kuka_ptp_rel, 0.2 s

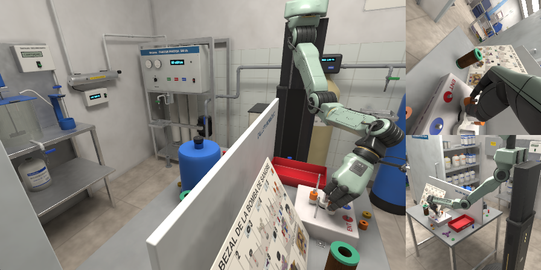R joints -29 40 55 -40 -80 39, 743 210 107, -8 -35 -93, 97 -26 2, 8, tips 20 37 149, 21 74 150, 8 54 76, -14 51 68. Torso joints 704. Base. Camera 1379 108 576, -80 -46 -38, -48 88 -5

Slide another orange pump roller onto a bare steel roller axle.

PTP_REL {A1 -0.01, A2 0.01, A3 -0.24, A4 -0.03, A5 0.16, A6 0.15}
GRIP(0.0)
